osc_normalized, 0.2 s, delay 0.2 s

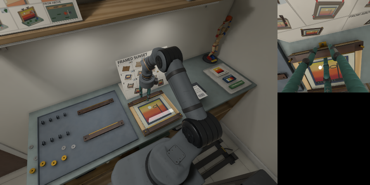R 536 -175 42, 0 0 -100, 52 -85 0, 48. Base. Head -26 50. Camera 9 136 821, 58 -28 -77, -43 -90 0

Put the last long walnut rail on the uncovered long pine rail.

[0.002, 0.000, -0.005, 0.000, 0.000, 0.000, 0.07, 0.000, 0.000, 0.000, 0.000, 0.000]
